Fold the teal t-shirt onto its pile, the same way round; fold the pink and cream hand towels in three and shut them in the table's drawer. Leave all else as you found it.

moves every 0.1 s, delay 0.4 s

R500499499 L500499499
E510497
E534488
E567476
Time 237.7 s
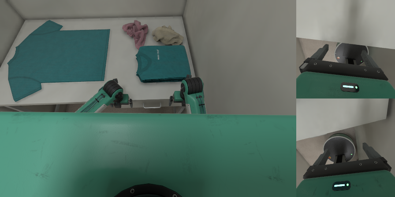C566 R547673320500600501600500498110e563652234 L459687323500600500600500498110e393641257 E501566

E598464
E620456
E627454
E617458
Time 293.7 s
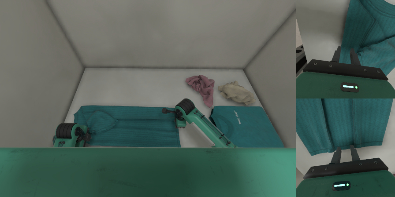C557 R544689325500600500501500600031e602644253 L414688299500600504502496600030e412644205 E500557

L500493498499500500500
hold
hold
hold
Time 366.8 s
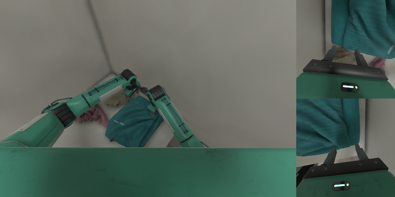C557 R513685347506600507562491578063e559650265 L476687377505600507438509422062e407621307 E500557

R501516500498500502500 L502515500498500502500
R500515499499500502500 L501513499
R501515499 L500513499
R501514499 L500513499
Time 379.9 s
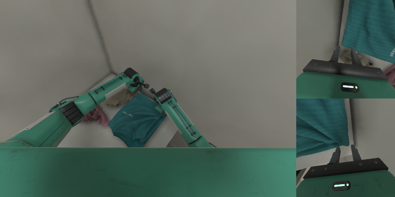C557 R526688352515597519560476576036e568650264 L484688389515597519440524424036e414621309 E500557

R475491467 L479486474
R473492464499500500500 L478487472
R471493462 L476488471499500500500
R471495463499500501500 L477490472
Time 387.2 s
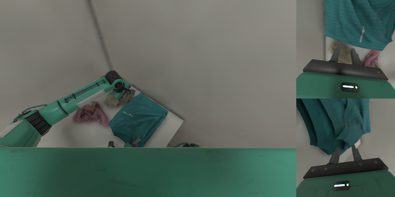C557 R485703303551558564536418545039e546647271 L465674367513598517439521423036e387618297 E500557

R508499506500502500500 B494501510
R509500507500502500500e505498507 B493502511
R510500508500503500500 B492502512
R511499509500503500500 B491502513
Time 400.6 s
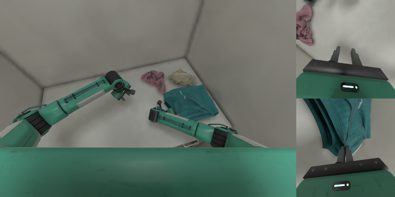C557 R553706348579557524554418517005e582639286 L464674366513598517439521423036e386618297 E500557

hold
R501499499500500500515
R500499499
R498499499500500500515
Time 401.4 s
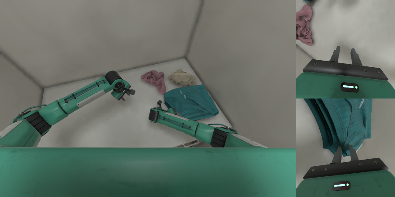C557 R553706348578558524555418517026e582639286 L464674366513598517439521423036e386618297 E500557

R482492493
R487492495500500501505
R492493497498500506500
R497493497496500511504
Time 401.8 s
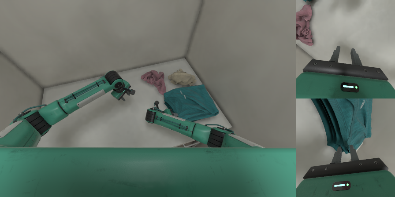C557 R547705346578558524555418517030e579640286 L464674366513598517439521423036e386618297 E500557

R500492496496500513500
R501490495496500514505e521497497
R501488494496500514500
R501487494495500514505
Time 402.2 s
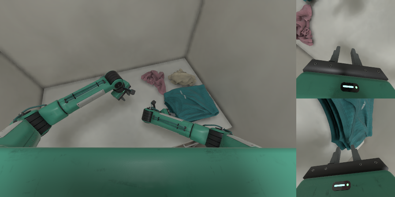C557 R542702344575563523560422519039e577640286 L464674366513598517439521423036e387618297 E500557

R501486492495500514500
R502484492496501514504
R504483491496501514500
R505482491495500514505
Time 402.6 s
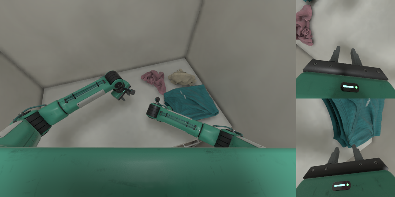C557 R542698343559578519575438523049e586640284 L464674367513598517439521423036e386618297 E500557

R506479491495500514500
R507478490496500514504
R508477490496500514500
R509478491496500513500
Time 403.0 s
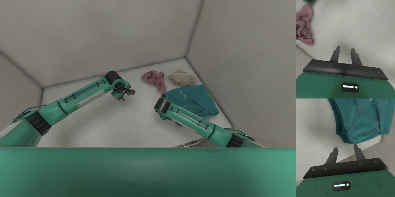C557 R543691339541590513586457526058e595639279 L464674367513598517439521423036e386618297 E500557

R506486494497500508500
R502495497
hold
hold
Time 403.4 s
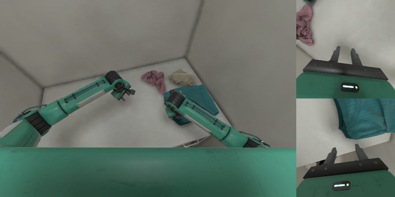C557 R545681336521598507593478529062e605637273 L464674367513598517439521423036e386618297 E500557

R500499499
hold
R504499500e504496503 L506500496501501498500
R511500502 L515504490503504496500
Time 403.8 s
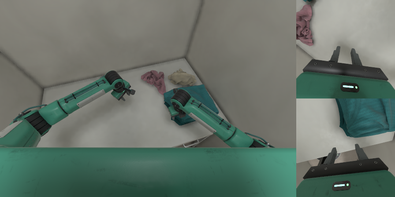C557 R547679335516599505594483529062e608636271 L464674367513598517439521423036e386618297 E500557

R516501504500500501500 L521506486505506494500
R517501505 L523506486505506493500
R517501505500500501500 L523506486505506493500
R516501504 L523506487505506493500
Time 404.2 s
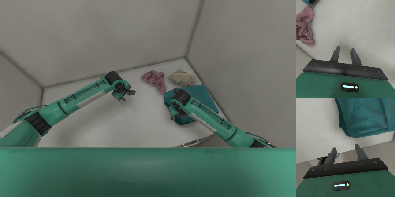C557 R548679335517598505594483529062e609636272 L466674366515597517439523425036e386619296 E500557

R517501504500500501500 L523506486505507493500
R517501505 L523506486505507493500
R516501505500500501500 L522506485505506493500
R516500504 L522506485504506493500
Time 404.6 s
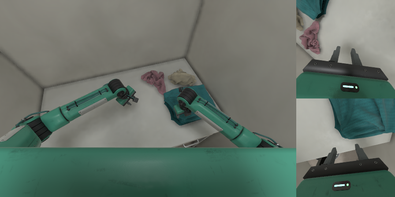C557 R554680337515599505594484529062e613633271 L474677361525594522435533432036e386622292 E500557

R516500504499500501500 L522506485504506493500
R517501504 L523506486505506493500
R517501505500501501500 L523506486505506493503
R516500505 L522505486505506493500
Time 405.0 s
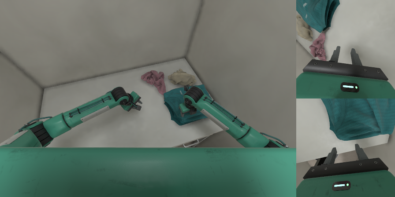C557 R562681340514599505594486530062e618631269 L486681354538589526433546442036e387626288 E500557

R516500505500500501500 L522506485505507493500
R516501504 L522506485505507493500
R516501504500500501500 L522505485505506492500
R516500505500500501500 L521505485505506493500
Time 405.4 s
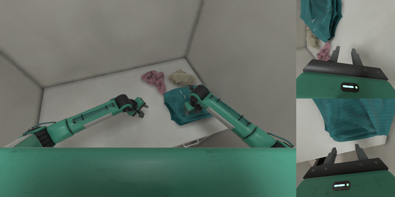C557 R570681342512599504595487529062e621628268 L496684348550582528433557452039e389630285 E500557

R516500505 L521505485504506493500
R516500504500500501500 L522506485504506493500
R516500504 L522506484505506493500e509508495
R516500504500500501500 L521505485505506493500e509507496
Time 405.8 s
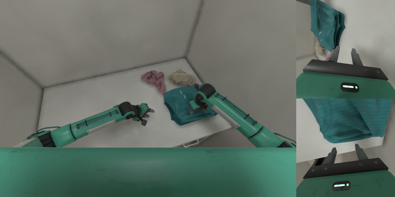C557 R577682345511599503595489529062e625626267 L506687342561574528436567463039e391633281 E500557

R516500504 L521505485505507493500
R516501505 L522505485505507493500
R512501504500500501500 L516504488504504495500
L507501494502502497500
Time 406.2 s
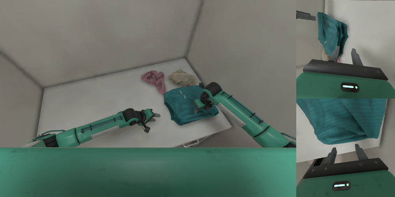C557 R584682347509600503595490529062e628623266 L515689336571566527440575474039e395636279 E500557

R500498499
hold
hold
hold
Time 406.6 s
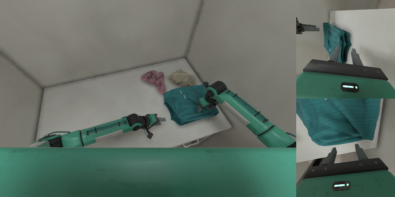C557 R590683349508600503595492529062e630621265 L523691331578558525445582483039e398638279 E500557

hold
R498499499
hold
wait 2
R498498499e494506500
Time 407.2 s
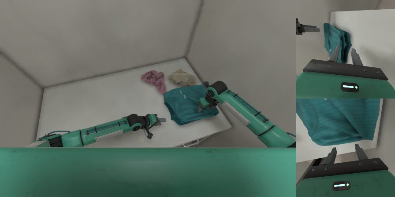C557 R590683349508600503595492529062e630621265 L523691331578557524445582483039e398637279 E500557

Re484517495
Re476525490
Re472527490
Re470526491 L499499499
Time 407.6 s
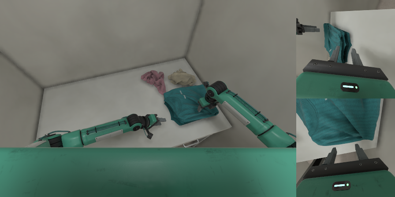C557 R590683349508600503595492529062e630621265 L523691331578557524445582483039e398637279 E500557

Re468525492
R499500499500500499500e466523494
Re471518496
hold
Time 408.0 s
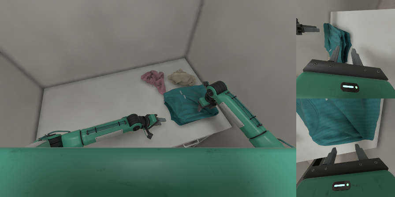C557 R590682349508600503595492529062e621630261 L523692331578557524445582483039e398637279 E500557

hold
hold
B500499500
B502491500
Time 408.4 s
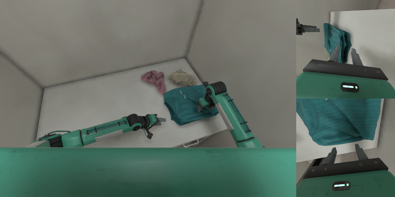C557 R590683349508600503595492529062e608640258 L523692331578557524445582483039e398637280 E500557

B506476500
L502500500 B510462501
B512454501
B512454500
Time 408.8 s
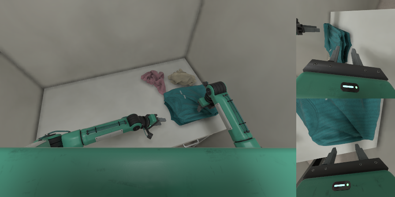C557 R590683349508600503595491529062e608640258 L523691331578557524445582483039e398637280 E500557

R501499499 B510461500
B506475500
hold
hold
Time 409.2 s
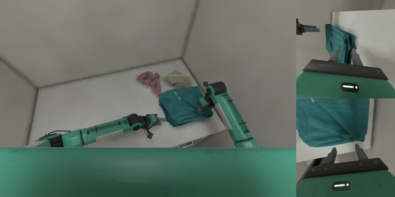C557 R591682350509600503595491529062e613640259 L525691331579557524446582483039e404637281 E500557

hold
hold
hold
hold
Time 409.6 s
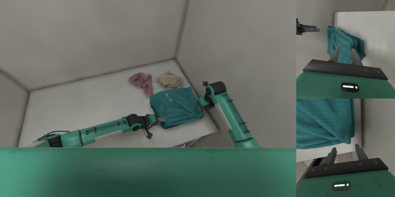C557 R588683349508600502595492529062e605640257 L521692330578558524445582483039e394637279 E500557

hold
hold
hold
hold
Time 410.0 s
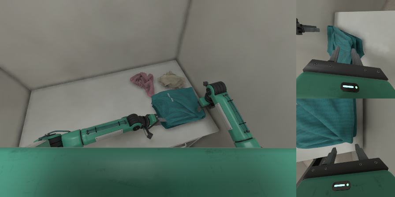C557 R590683349509600503595491529062e608640258 L524692331578557524445582483039e399637280 E500557

L505500502495494501500
L510500505490488502503
L511501504489486503500
L510501504489485503500
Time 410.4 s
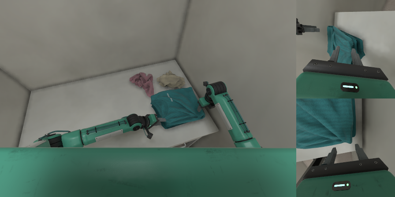C557 R590683349508600503595491529062e608640258 L523692331578557524445582483039e398637280 E500557

L509501504489485503500
L508501505489486503500
L508501505489485503500
L508501504489485503500
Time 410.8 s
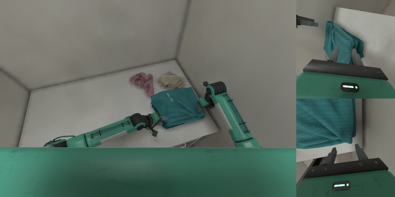C557 R590683349508600503595491529062e608640258 L526692333573562528447578467042e405643274 E500557

L508501503489486503500
L507501503489486503500
L507501502489485503500
L506502502489485503500
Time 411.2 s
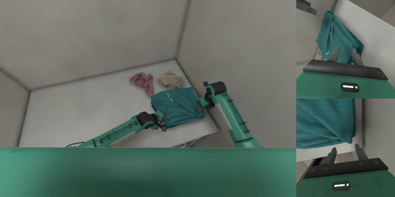C557 R590683349508600503595491529062e608640258 L531693335564570532454568443042e417648267 E500557

L505502502489486502500
L505501502489486502500
L505501501489486503500
L505501501489486503500
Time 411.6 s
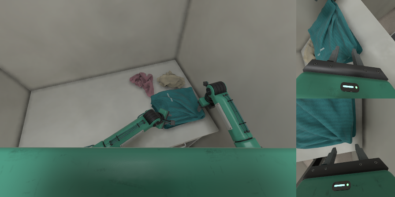C557 R590683349508600503595491529062e608640258 L534694337553579532466554423042e429651264 E500557

L504502501488485503500
L504502500489485503500
L504501500489486503500
L503502500489486503500e520495508
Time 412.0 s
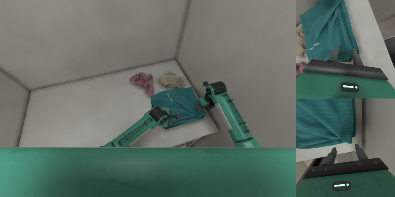C557 R590683349508600503595491529062e607640258 L537695338544586528482539410042e440651263 E500557

L502502499489486502500e511493517
L502502499489486502500e503492524
L501502499489486503500e502491527
L501503499489487503500e502491525
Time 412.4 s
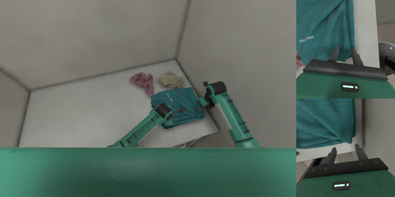C557 R590683349508600503595491529062e607640258 L539696338534592521502522402042e451650264 E500557

L502504499493492501500e501493519
L502507499e499496512
L501511499e501498506
L501514499500500500500e503498503
